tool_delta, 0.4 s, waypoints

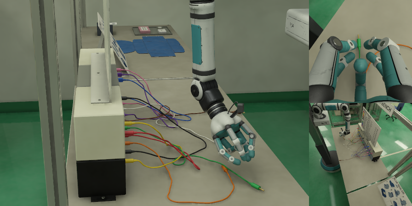R 266 637 1248, 42 65 -63, -78 61 11, 28, tips 0 -24 147, 23 -8 147, 12 17 147, 13 -17 93, -19 -6 147. Base. Camera 716, 0 35 94, 100 0 0

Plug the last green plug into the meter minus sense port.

R488511516501499499499i500500500m500501499r500500500l500499500 B500500500
